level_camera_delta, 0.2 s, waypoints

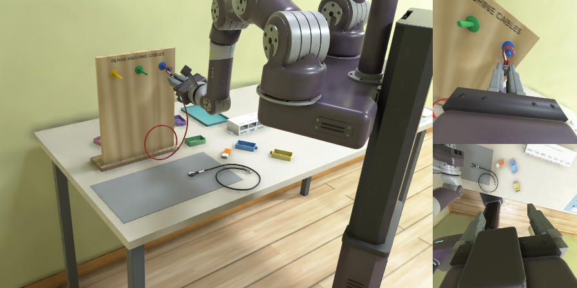R 168 253 1383, 0 100 0, 47 0 88, 94. L -107 476 1373, -61 1 80, 74 -37 57, 13. Base. Camera 760, 3 45 89, 100 -6 0

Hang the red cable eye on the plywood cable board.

R500500500500500500500 L494500508500500500487 B500500500
